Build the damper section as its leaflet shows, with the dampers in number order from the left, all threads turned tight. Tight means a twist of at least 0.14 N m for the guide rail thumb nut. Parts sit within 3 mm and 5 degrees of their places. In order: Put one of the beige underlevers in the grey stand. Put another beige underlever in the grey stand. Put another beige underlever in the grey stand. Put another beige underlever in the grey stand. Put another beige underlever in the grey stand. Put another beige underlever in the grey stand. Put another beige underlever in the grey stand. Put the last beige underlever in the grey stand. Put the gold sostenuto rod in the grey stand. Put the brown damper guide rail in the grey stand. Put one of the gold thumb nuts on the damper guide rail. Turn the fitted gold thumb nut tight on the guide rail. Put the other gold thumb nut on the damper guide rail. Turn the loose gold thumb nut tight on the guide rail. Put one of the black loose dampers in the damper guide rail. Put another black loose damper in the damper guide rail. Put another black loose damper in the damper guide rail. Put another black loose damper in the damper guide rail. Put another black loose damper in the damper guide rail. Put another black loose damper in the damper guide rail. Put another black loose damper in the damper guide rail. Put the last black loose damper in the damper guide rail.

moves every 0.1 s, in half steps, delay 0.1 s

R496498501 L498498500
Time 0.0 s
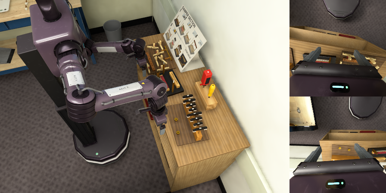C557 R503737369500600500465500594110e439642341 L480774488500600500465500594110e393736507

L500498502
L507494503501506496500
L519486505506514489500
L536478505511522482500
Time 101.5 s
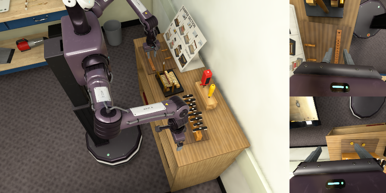C557 R524753355500600500474500597110e458659333 L498782525500600500404500472036e453671569

L494552522e497542505
L499532506e507522495
L496516501e507512495
Le506504497
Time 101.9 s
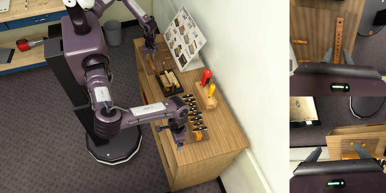C557 R525754355500600500474500597110e458659333 L496794532500600500404500473036e450682571

hold
L496500501
hold
hold
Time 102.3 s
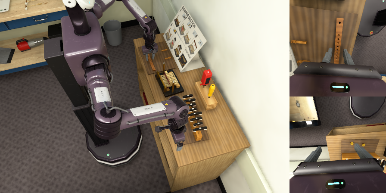C557 R525753355500600500474500597110e458659333 L496795532500600500404500473036e450682571

hold
hold
L500500500
hold
hold
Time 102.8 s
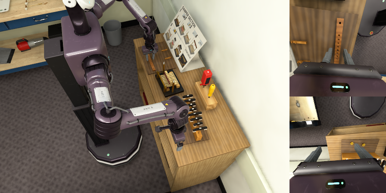C557 R525753355500600500474500597110e458659333 L496795532500600500404500473036e450682571

L496500501
L496508501
L498518502
L500524502
L500524500
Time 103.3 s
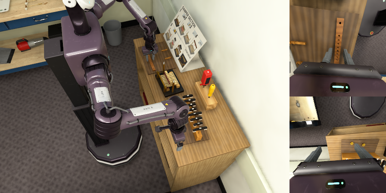C557 R525753355500600500474500597110e458659333 L496798532500600500404500473036e451684570

L498518500
L498510500500500500464
hold
hold
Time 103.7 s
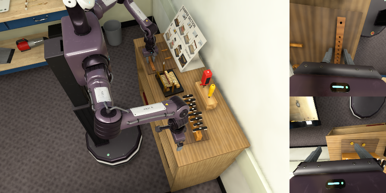C557 R525753355500600500474500597110e458659333 L497801531500600500404500473036e452685570

hold
L498500502
hold
L496498503
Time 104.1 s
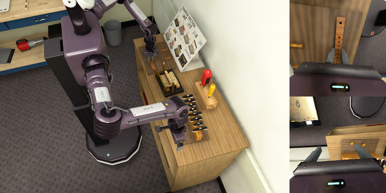C557 R525753355500600500474500597110e458659333 L497801531500600500404500473020e452685570

L496484501
L498464500
L501434496
L504408487
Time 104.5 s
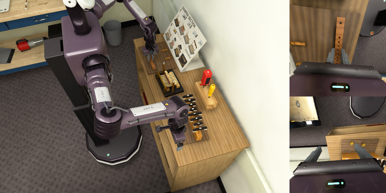C557 R525753355500600500474500597110e458659333 L497793531500600500404500473019e450681571

L514396465
L527400438500498502500
L539416415
L546434400500498500500
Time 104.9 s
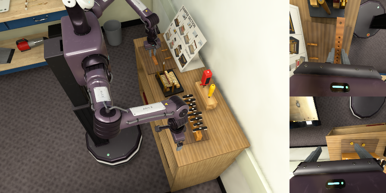C557 R524753355500600500474500597110e458659333 L502774521500600500404500472019e452674569

L547442393500496500500e570462420
L547442393500496500500e566450408
L545444396e557460406
L544450398500498498500e548462399
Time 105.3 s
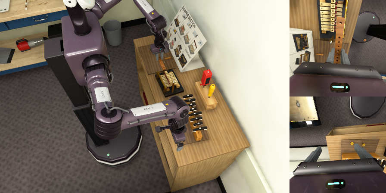C557 R525754354500600500474500597110e458659333 L513761498500600500405500470019e467666553

L541474407e541478403
L536502420e535506416
L521526451e526524444
L509536482e515522471
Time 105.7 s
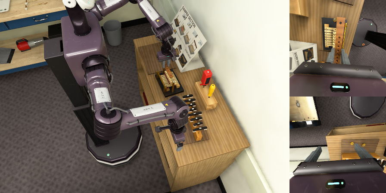C557 R525754354500600500474500597110e458659333 L522759477500600501405500469019e477663530

L500530498e509518484
L496516503
L496506503500498500500
hold
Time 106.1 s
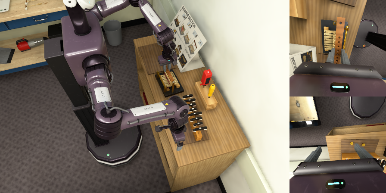C557 R525753355500600500474500597110e458659333 L523764477500600500405500468019e478665529

L498498500500500500500
L496498501
hold
hold
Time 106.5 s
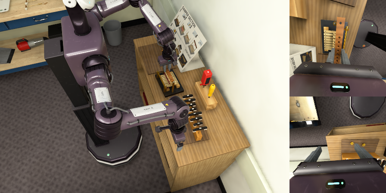C557 R525754354500600500474500597110e458659333 L523764476500600500405500468019e478665529

hold
hold
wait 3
L500498502
L503500504
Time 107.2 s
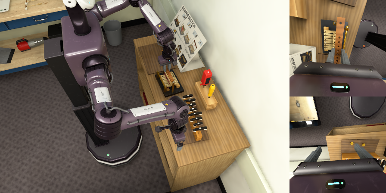C557 R525753354500600500474500597110e458659333 L523764477500600500405500468019e478665529

L505500505
L505500505
L505500505
L505502505
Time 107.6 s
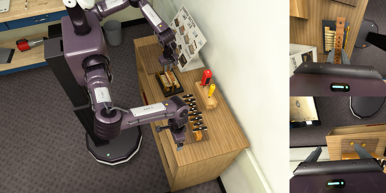C557 R525753355500600500474500597110e458659333 L524764477500600500405500468019e478665528

L507502505
L505502505
L503504504
L498508502
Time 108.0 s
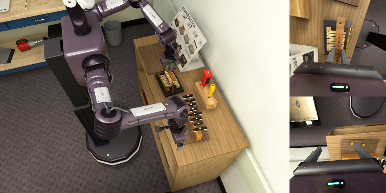C557 R525754355500600500474500597110e458659333 L526764478500600500405500468019e478666528

L496510503
L496510501
L498508500
L498508500
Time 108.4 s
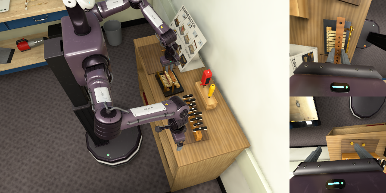C557 R525753355500600500474500597110e458659333 L526767478500600500405500468019e479667528

L496508503
L496510503
L496510503
L498508502
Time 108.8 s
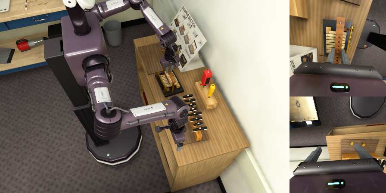C557 R525753354500600500474500597110e458659333 L526769478500600500405500468019e479669527

L498508500
L498508500
L496508503
L496506503
